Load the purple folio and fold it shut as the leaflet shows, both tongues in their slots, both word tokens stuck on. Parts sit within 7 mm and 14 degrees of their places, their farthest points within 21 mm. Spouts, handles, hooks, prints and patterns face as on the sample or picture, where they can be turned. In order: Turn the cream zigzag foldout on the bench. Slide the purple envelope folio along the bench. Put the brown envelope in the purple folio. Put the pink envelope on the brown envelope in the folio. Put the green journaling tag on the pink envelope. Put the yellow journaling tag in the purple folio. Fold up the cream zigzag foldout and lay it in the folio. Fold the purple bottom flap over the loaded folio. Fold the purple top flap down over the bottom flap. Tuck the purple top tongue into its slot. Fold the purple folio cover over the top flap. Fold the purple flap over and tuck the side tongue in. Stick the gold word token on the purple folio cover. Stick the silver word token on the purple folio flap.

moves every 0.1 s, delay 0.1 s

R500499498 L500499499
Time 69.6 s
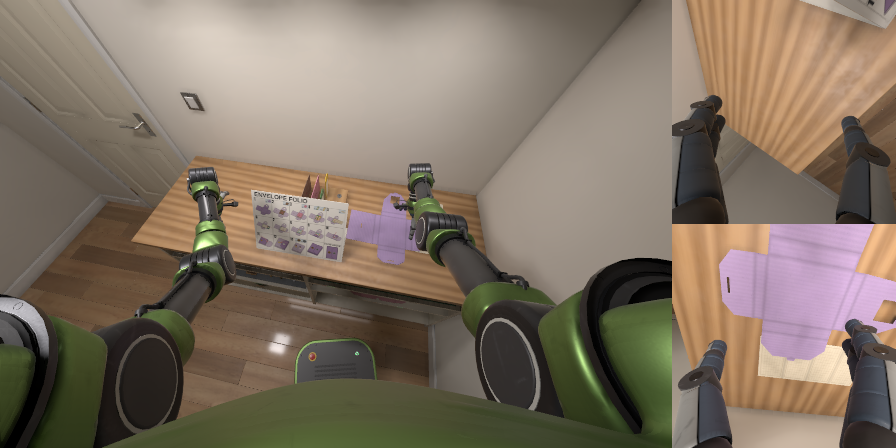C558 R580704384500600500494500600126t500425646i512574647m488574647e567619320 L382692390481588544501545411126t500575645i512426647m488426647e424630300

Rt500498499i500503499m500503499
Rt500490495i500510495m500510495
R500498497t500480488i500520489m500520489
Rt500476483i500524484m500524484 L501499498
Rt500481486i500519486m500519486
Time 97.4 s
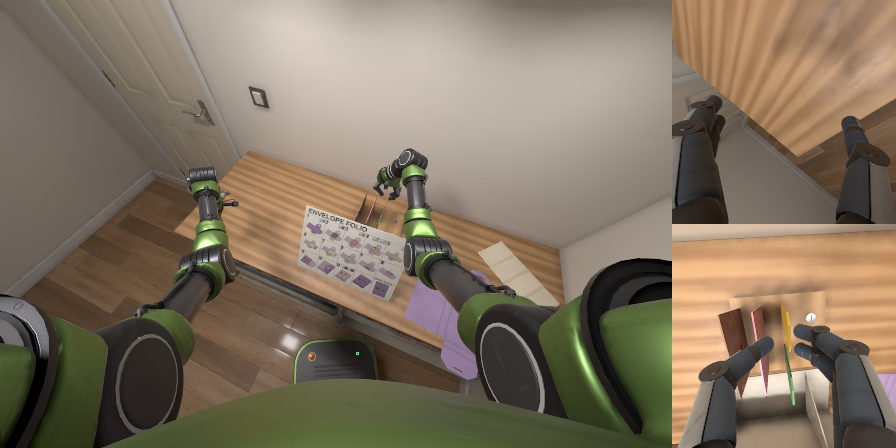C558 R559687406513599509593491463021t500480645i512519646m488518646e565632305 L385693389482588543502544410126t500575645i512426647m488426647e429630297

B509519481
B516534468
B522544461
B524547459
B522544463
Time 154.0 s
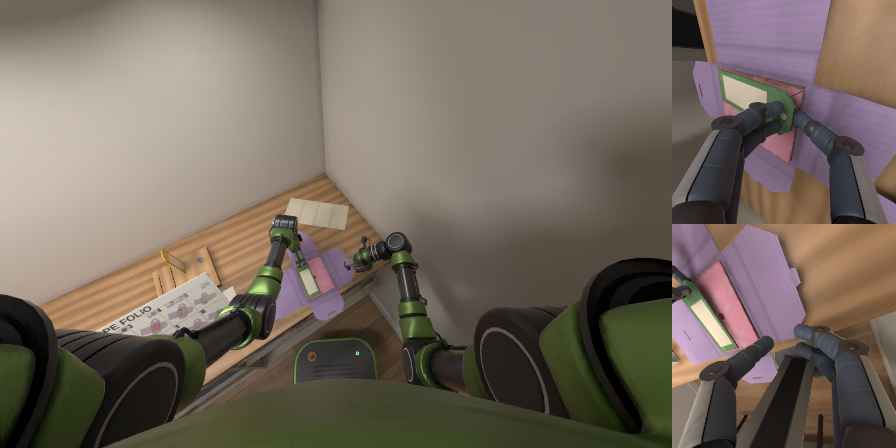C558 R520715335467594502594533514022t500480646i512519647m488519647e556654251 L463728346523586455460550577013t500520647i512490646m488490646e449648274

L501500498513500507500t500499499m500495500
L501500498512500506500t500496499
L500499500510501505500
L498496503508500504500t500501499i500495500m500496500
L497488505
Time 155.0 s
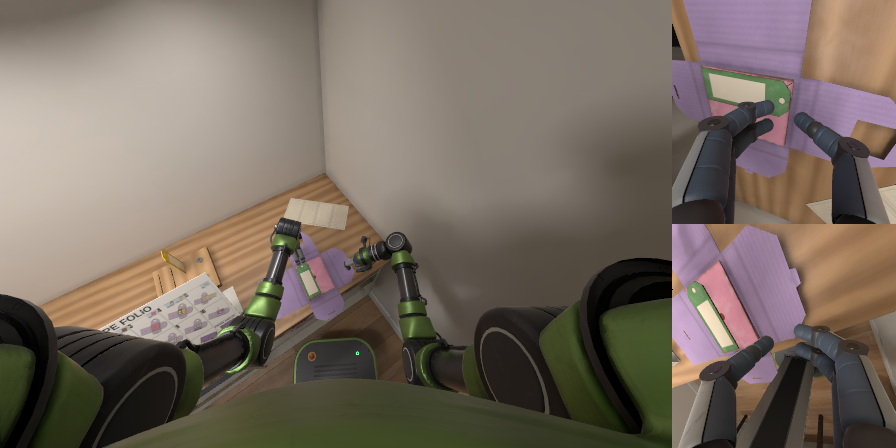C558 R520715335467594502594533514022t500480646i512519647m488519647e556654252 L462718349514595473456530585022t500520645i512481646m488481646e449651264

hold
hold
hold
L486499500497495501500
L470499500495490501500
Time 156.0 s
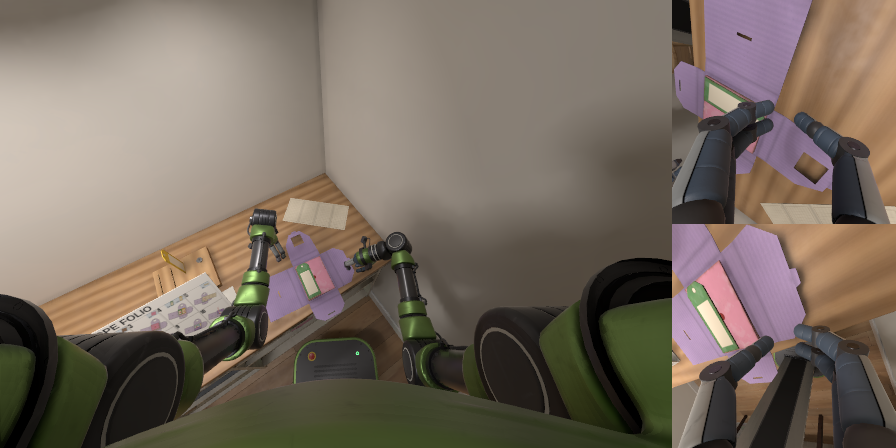C558 R520715335467594502594533514022t500480646i512519647m488519647e556654251 L437716349521592466433539563022t500520645i512481646m488481646e445649270

L426478495496471507500
L428473494498471509500
L429470494500471510500
L431467494502471511500
L432465494503471512500
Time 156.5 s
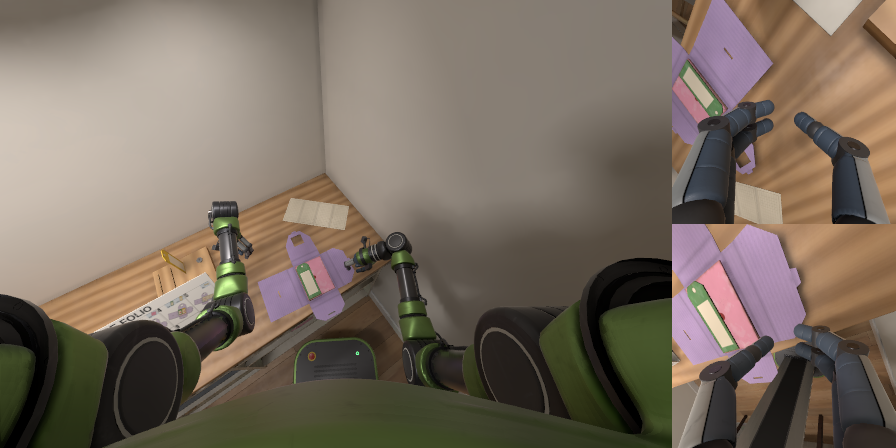C558 R520715335467594502594533514022t500480646i512519647m488519647e557654251 L405706348525593473409532526022t500520645i512481646m488481646e436647276

L433463494505471513500
L434461494506471514500
L434462493508472514500
L434463493508472513500
L432468493508473512500
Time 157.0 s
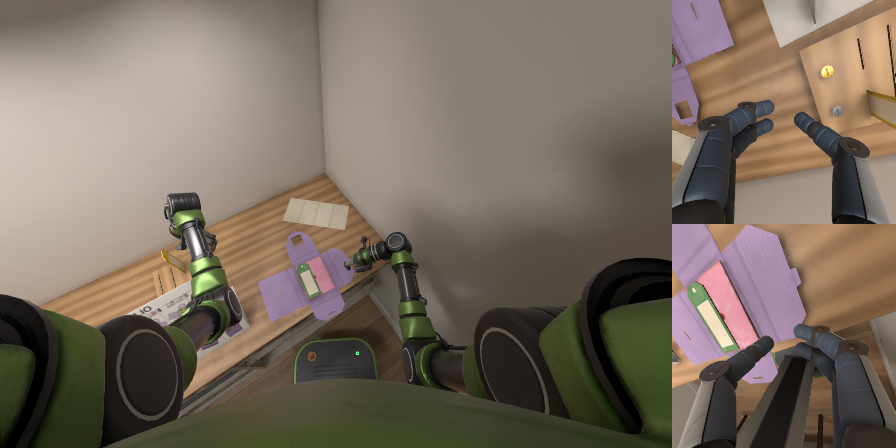C558 R520715335467594502594533514022t500480646i512519647m488519647e557654251 L375690346515598491402513485022t500520645i512481646m488481646e427644278

L430474493508475510500
L429486491507477506500
L431496489505480501500
L444504489503485498500
L460506490502490496500
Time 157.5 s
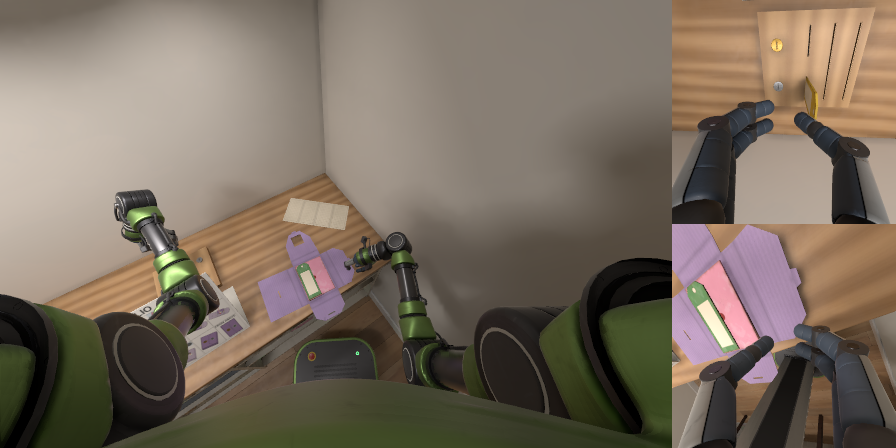C558 R520715335467594502594533514022t500480646i512519647m488519647e557654251 L342683342507600505414509450022t500520645i512481646m488481646e410636284

L478505493501494497500
L489503495
hold
hold
hold
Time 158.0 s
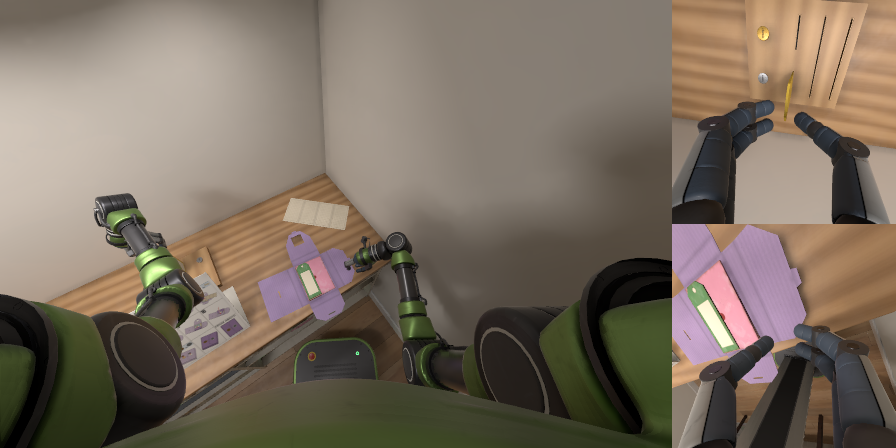C558 R520715335467594502594533514022t500480646i512519647m488519647e557654251 L336685340510599506417511446022t500520645i512481646m488481646e405633285

hold
hold
hold
L502498499
hold
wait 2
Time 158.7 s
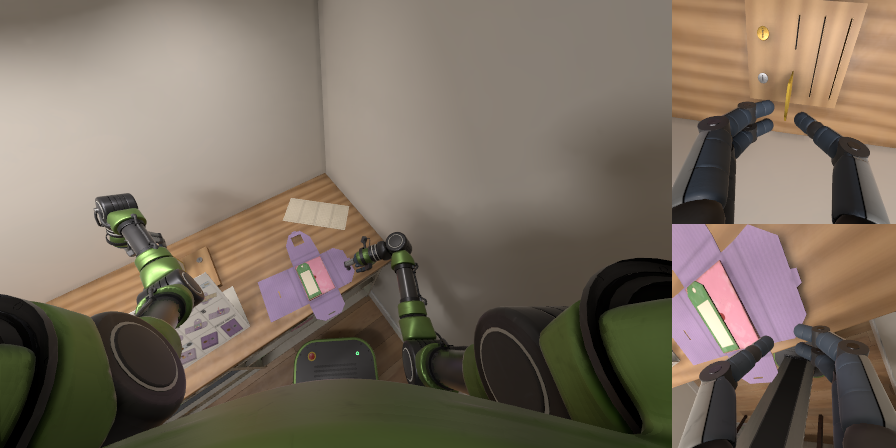C558 R520715335467594502594533514022t500480646i512519647m488519647e557654251 L336685340509599506417511446022t500520645i512481646m488481646e406633285

L502506499
L502512499
L502516499
L502516500
L502515499
L501512499
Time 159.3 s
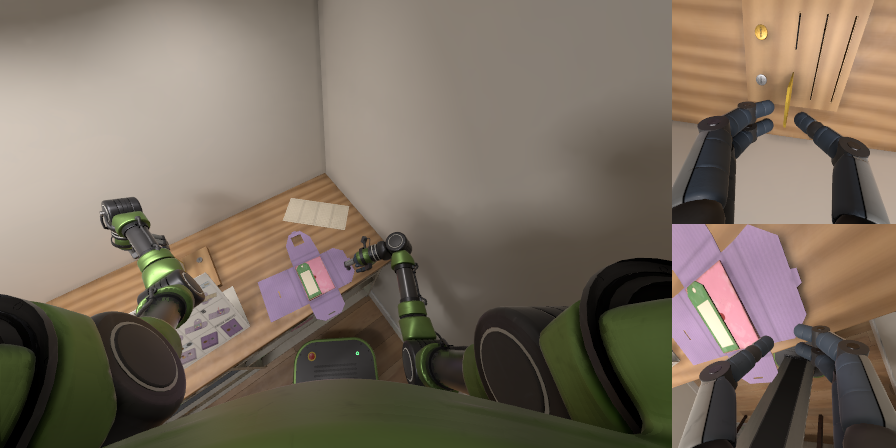C558 R520715335467594502594533514022t500480646i512519647m488519647e557654251 L336690341510599506417511446022t500520645i512481646m488481646e406633284

L501508499
L501503499
hold
Lt500496500i500503500m500504500
Li500504500m500505500
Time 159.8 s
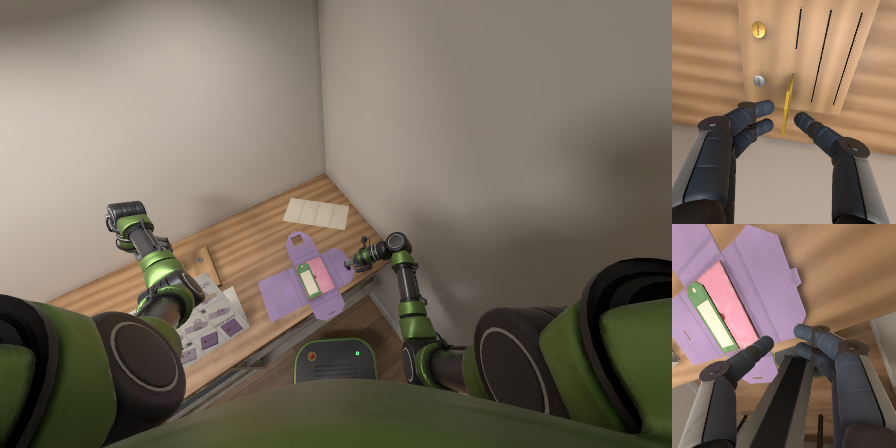C558 R520715335467594502594533514022t500480646i512519647m488519647e557654251 L336693341510599506417511446022t500520645i512481646m488481646e406633284

Lt500496500
Lt500496500i500504500m500505500
Lt500496500i500504500m500505500
Lt500496500i500504500m500505500
Lt500496500i500504500m500505500
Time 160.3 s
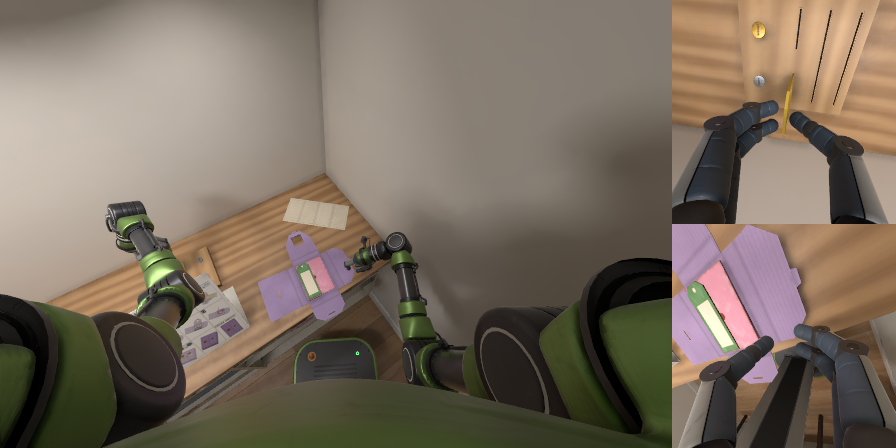C558 R520715335467594502594533514022t500480646i512519647m488519647e557654251 L336693341510599506417511446009t500514645i512487646m488489647e406633284

Lt500496500i500504500m500505500
Lt500496500i500504500m500505500
Lt500495500i500504500m500504500
Lt500501500i500504500m500500499
Lt500499499i500501500m500503499
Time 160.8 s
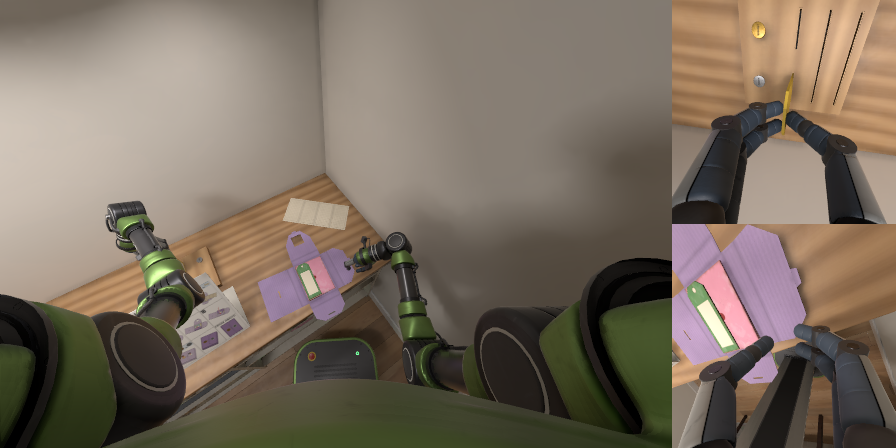C558 R520715335467594502594533514022t500480646i512519647m488519647e557654251 L336693341510599506417511446001t500510646i512492647m488492647e406633284

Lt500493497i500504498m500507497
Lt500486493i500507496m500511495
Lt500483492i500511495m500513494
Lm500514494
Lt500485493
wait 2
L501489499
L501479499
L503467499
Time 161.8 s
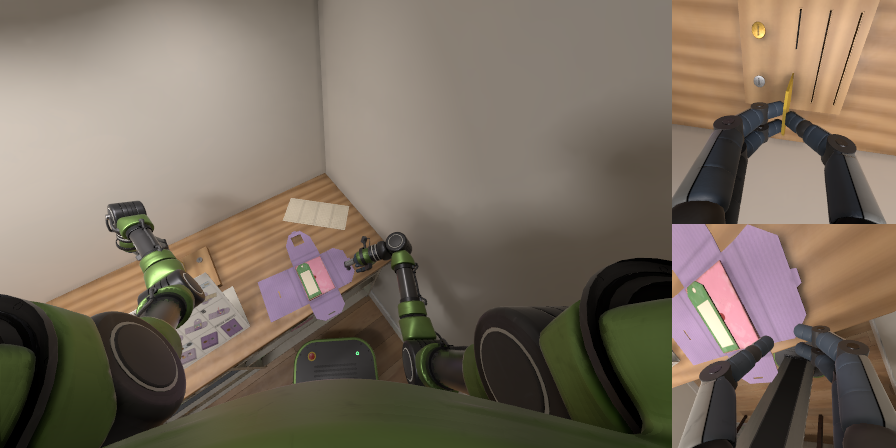C558 R520715335467594502594533514022t500480646i512519647m488519647e557654251 L336692341510599506417511446000t500508645i512493646m488493647e406633284

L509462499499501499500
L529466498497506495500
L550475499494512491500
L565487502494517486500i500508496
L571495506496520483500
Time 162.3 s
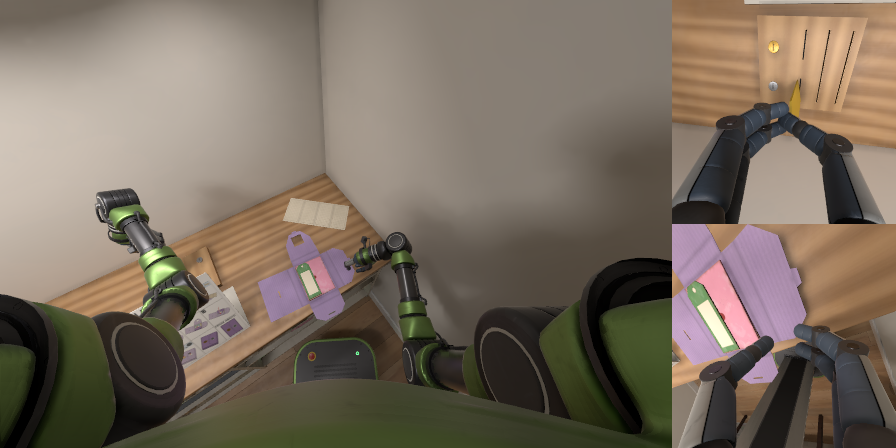C558 R521715335467594502594533514022t500480646i512519647m488519647e557654251 L347679341516599501413515453000t500503643i512496645m488498646e411636284

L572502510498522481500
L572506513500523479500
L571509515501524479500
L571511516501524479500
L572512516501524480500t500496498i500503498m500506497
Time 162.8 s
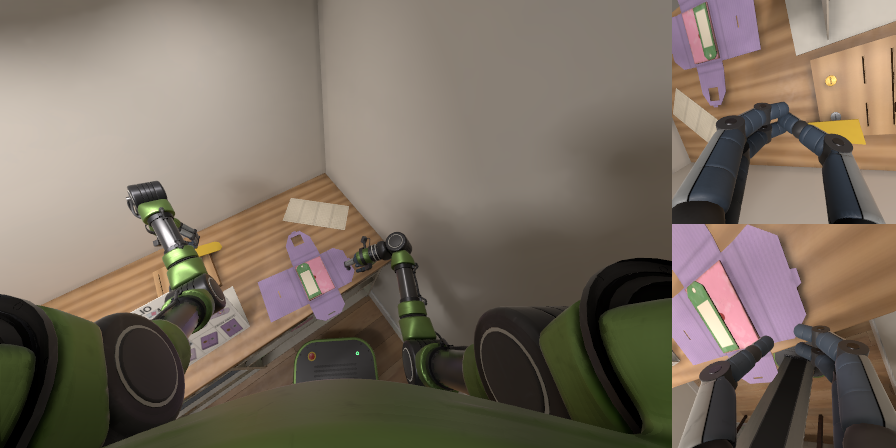C558 R520715335467594502594533514022t500480646i512519647m488519647e557654251 L379681346542590489410540483000t500503643i512497645m488498645e420639284

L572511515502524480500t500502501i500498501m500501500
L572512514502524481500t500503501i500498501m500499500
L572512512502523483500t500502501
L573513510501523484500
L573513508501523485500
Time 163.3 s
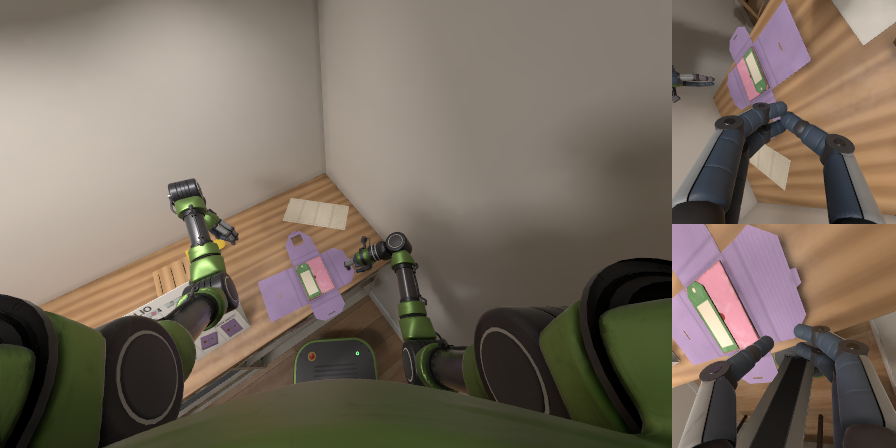C558 R520715335467594502594533514022t500480646i512519647m488519647e557654251 L411686352558576471424563515000t500505644i512495646m488496646e428640287

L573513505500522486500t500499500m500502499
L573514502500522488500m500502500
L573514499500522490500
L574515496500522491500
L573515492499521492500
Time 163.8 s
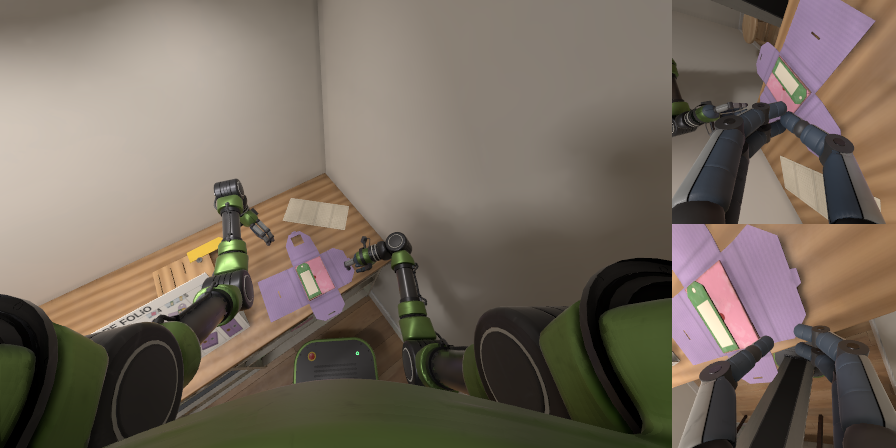C558 R520715335467594502594533514022t500480646i512519647m488519647e557654251 L440691354558566452445575536000t500505644i512494646m488496646e436640289

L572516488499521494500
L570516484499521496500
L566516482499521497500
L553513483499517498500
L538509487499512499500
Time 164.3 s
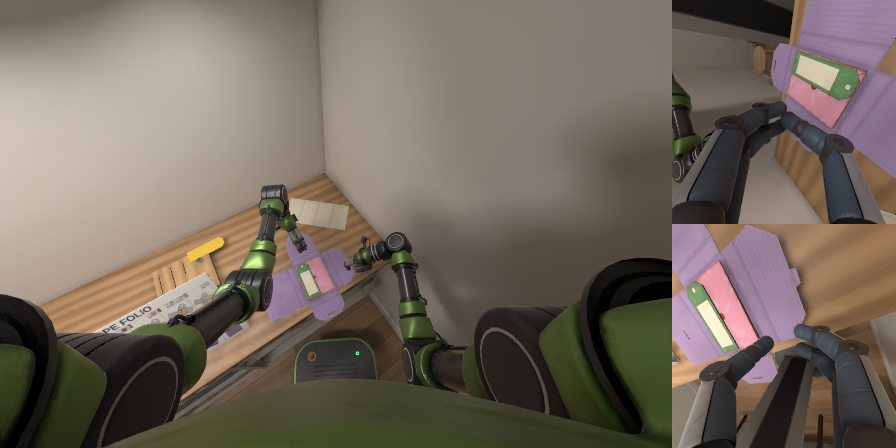C558 R520715335467594502594533514022t500480646i512519647m488519647e556654251 L473699348543560432467580550000t500505644i512494646m488497646e450640291

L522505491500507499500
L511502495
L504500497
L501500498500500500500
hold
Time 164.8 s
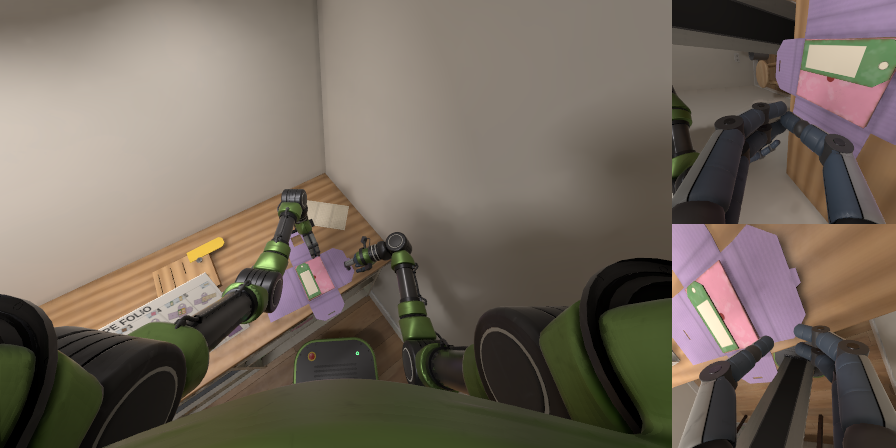C558 R520715335467594502594533514022t500480646i512519647m488519647e556654251 L481701345537559428473581552000t500505644i512494646m488497646e453640291

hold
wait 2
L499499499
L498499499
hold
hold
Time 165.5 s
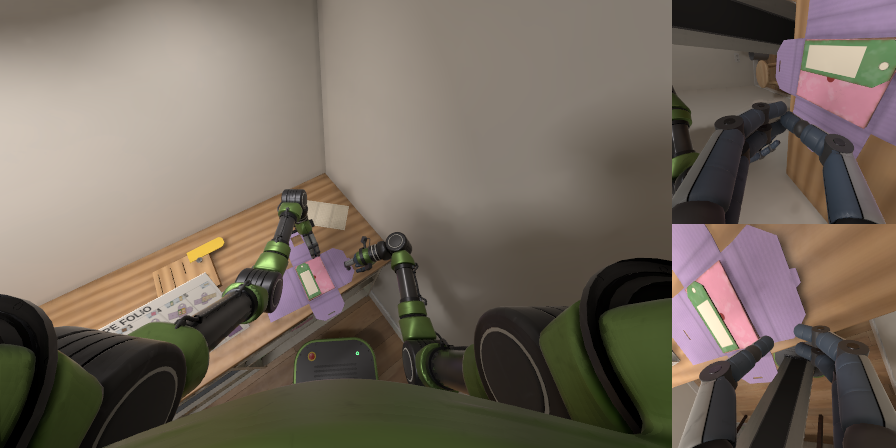C558 R520715335467594502594533514022t500480646i512519647m488519647e556654251 L481701345537559428473581552000t500505644i512494646m488497646e453640291

hold
R505505492499501498500 L490498509503497507500
R511512482497501496500 L480495519505494514500t500503501i500498501m500498500
R519521470495502493500 L468492530508491522500t500508501i500493501m500492500
R524527461493503492500 L461489535510488526500t500512502i500490501m500488500
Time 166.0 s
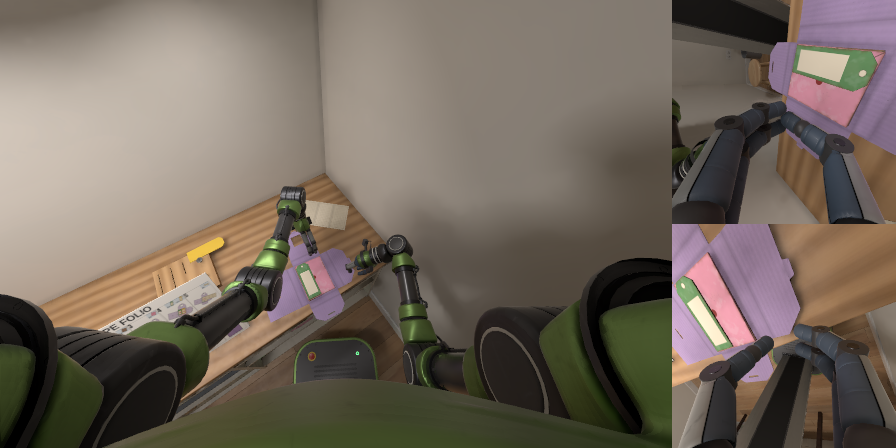C558 R524719330471596499595529512022t500480646i512519647m488519647e556654248 L475700350533567433459574554000t500508645i512492646m488495646e453639293

R527532454491503491500 L457486538511487528500t500510501i500491500m500489500
R528534451490502491500 L454483538512486529500
R527536451490501491500 L452480537512485529500
R527538453490500492500 L450478535513485528500
R527538455490499491500 L449476533513485528500
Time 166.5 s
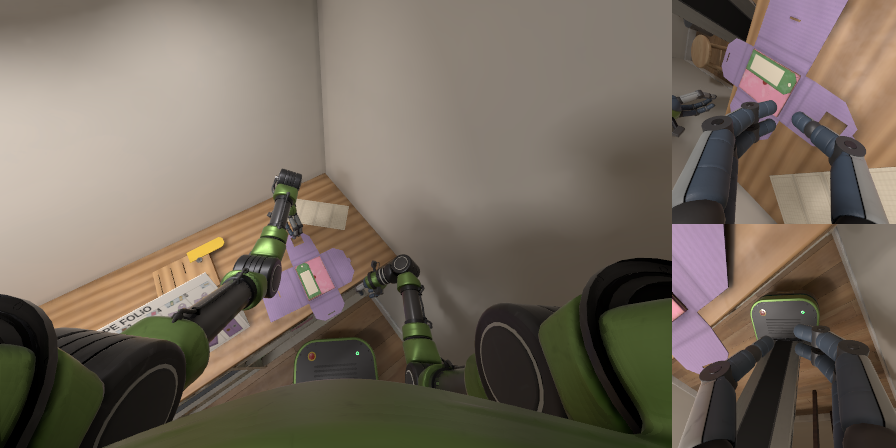C558 R535732312482598488598519506022t500480646i512519647m488519647e556653239 L456695366514585450425543551016t500517646i512484646m488484646e452635298

R528535458491498490500 L447473531513484528500
R524527465493497491500 L446470528513484528500
R519519474495498493500 L446468526513484528500
R511510485497499495500 L445466522514485528500
R505504492 L444464520514485528500
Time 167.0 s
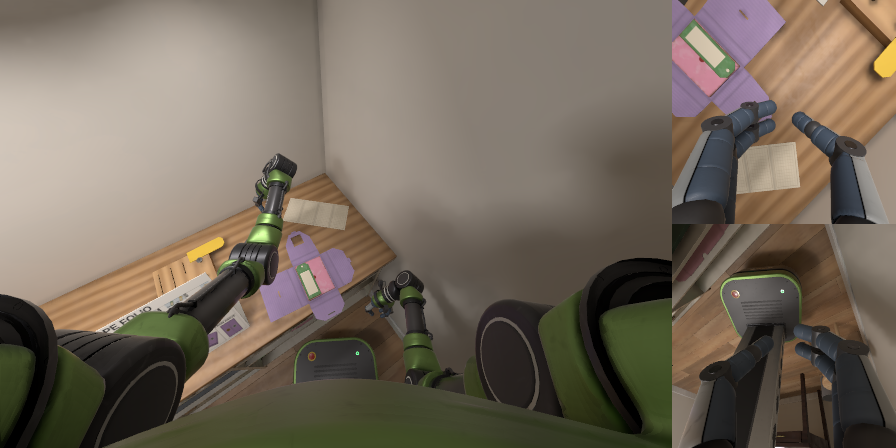C558 R546745296494597476599508507022t500480646i512519647m488519647e554653235 L432683380486594468406498534017t500518646i512483646m488484646e451630305

L444463517514485527500
L445461515514485527500
L445460511514486528500
L446459509514487529500
L447458506514488529500
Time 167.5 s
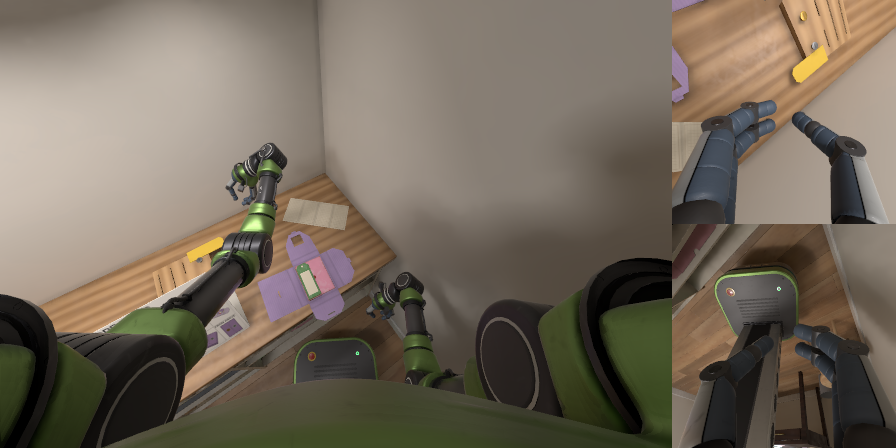C558 R546746295496597475600506507022t500480646i512519647m488519647e554653234 L405664388451585482413451505017t500518646i512483646m488484646e447625310

L449458504514489528500
L457463502512492525500
L467471500509494520500
L481481500506496513500
L492491499503498506500
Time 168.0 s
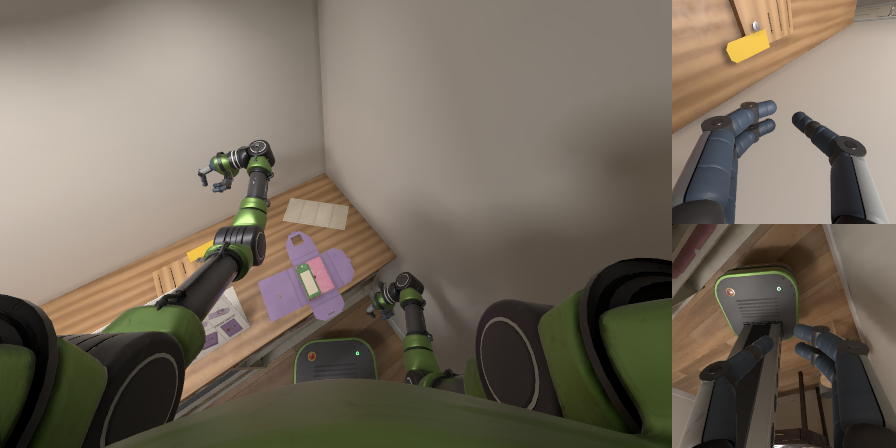C558 R546746295496597475600506507022t500480646i512519647m488519647e554653234 L387649390427567487435425485017t500518646i512483646m488484646e443622313

hold
L500499498
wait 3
R500501500 L500500499
R500504500e500504503 L500503499e500502501
R500508499e500509502 L500508499e500508501
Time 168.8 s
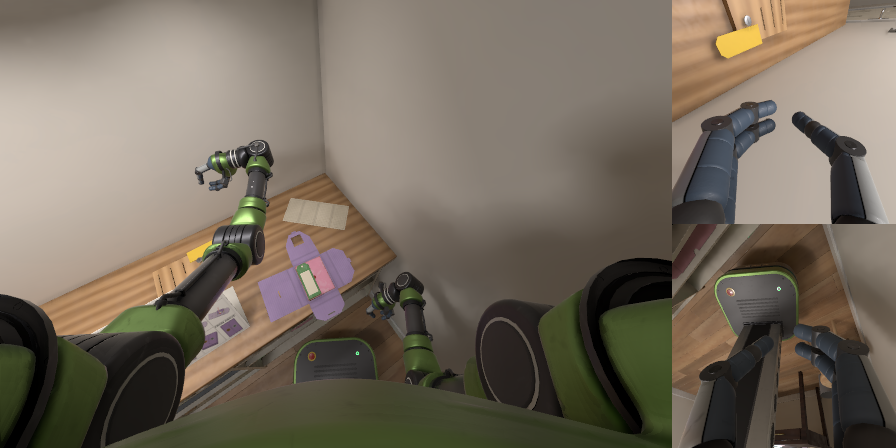C558 R546746295496597475600506507022t500480646i512519647m488519647e554653235 L386649390426565487436424484017t500518646i512483646m488484646e443622313

R500513499e500515501 L500514498e500514501
R500518499e500520501 L500518498e500519501
R500523499e500524502 L500523499e500522501
R500528499e501526503 L500527499e500524502
R500531499e501527504 L500530499e500524502
